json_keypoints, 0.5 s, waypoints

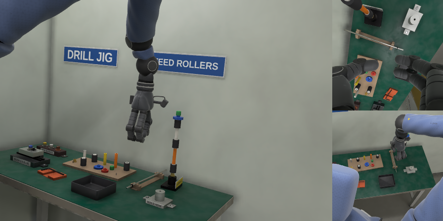R 645 -27 179, 0 4 -100, -65 -76 -3, 32, tips 0 -30 159, 15 24 160, -15 24 160. Camera 221 -1060 441, 44 89 -13, 90 -43 9
{"arm": {"points": [645.4, -31.8, 298.7, 661.8, -7.6, 179.5, 628.1, -46.7, 178.1], "thumb": [0.0, -30.2, 158.8], "index": [15.2, 23.9, 160.1], "middle": [-15.2, 23.9, 160.1]}}

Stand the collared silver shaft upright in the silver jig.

{"arm": {"points": [647.3, -19.9, 278.3, 656.9, 0.4, 158.7, 643.1, -37.1, 157.9], "thumb": [0.0, -22.2, 156.8], "index": [15.2, 17.0, 159.0], "middle": [-15.2, 17.0, 159.0]}}
